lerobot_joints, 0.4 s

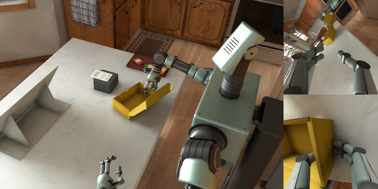R joints 11 41 89 62 -91 111, 491 -391 945, 13 35 -93, -32 -87 -38, 17, tips 0 -18 146, 12 16 145, -12 16 145. L joints -23 63 113 139 -57 -58, 384 214 1088, 19 -96 -22, -63 5 -77, 34, tips 0 26 145, 12 -25 147, -12 -25 146. Torso joints 814. Base. Camera 58 787 2073, 27 -69 -67, -91 -41 4
{"right_j1.pos": 10.5, "right_j2.pos": 41.3, "right_j3.pos": 88.7, "right_j4.pos": 62.0, "right_j5.pos": -91.4, "right_j6.pos": 111.5, "right_grip.pos": 13, "right_thumb_x.pos": 0.0, "right_thumb_y.pos": -17.7, "right_thumb_z.pos": 145.6, "right_index_x.pos": 11.5, "right_index_y.pos": 15.9, "right_index_z.pos": 145.4, "right_middle_x.pos": -11.5, "right_middle_y.pos": 16.5, "right_middle_z.pos": 145.2, "left_j1.pos": -22.8, "left_j2.pos": 62.7, "left_j3.pos": 112.8, "left_j4.pos": 138.9, "left_j5.pos": -56.6, "left_j6.pos": -57.7, "left_grip.pos": 27, "left_thumb_x.pos": 0.0, "left_thumb_y.pos": 26.3, "left_thumb_z.pos": 145.4, "left_index_x.pos": 11.5, "left_index_y.pos": -25.2, "left_index_z.pos": 146.6, "left_middle_x.pos": -11.5, "left_middle_y.pos": -25.1, "left_middle_z.pos": 146.3, "t1.pos": 814.3, "forward.pos": 0.0, "left.pos": 0.0, "turn_left.pos": 0.0}

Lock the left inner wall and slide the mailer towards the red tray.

{"right_j1.pos": 10.6, "right_j2.pos": 41.3, "right_j3.pos": 88.5, "right_j4.pos": 62.1, "right_j5.pos": -91.4, "right_j6.pos": 111.4, "right_grip.pos": 44, "right_thumb_x.pos": 0.0, "right_thumb_y.pos": -36.7, "right_thumb_z.pos": 145.6, "right_index_x.pos": 11.5, "right_index_y.pos": 36.1, "right_index_z.pos": 146.9, "right_middle_x.pos": -11.5, "right_middle_y.pos": 36.5, "right_middle_z.pos": 146.2, "left_j1.pos": -22.7, "left_j2.pos": 62.6, "left_j3.pos": 112.9, "left_j4.pos": 138.7, "left_j5.pos": -56.6, "left_j6.pos": -57.4, "left_grip.pos": 27, "left_thumb_x.pos": 0.0, "left_thumb_y.pos": 26.1, "left_thumb_z.pos": 145.4, "left_index_x.pos": 11.5, "left_index_y.pos": -24.8, "left_index_z.pos": 146.6, "left_middle_x.pos": -11.5, "left_middle_y.pos": -25.2, "left_middle_z.pos": 146.2, "t1.pos": 814.3, "forward.pos": 0.0, "left.pos": -0.1, "turn_left.pos": 0.0}
